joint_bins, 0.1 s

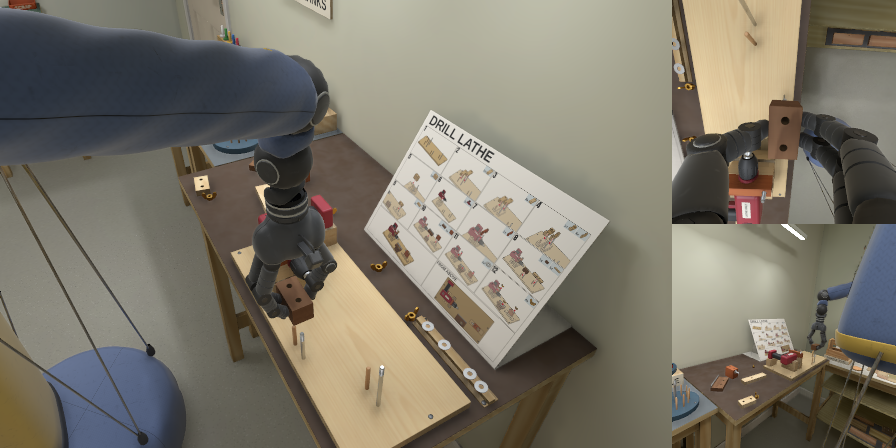R joints 99 88 -122 118 -69 -11 -59, 471 -607 163, 0 1 -100, -100 6 0, 31, tips 0 -27 176, 15 27 178, -15 27 178. Torso joints 937. Base. Camera 243 -1098 749, 42 66 -63, 85 -53 0

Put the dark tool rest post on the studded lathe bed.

125 127 127 126 132 127 127 27 128 128 128 128 128 128 128 128 128 128 128 128 128
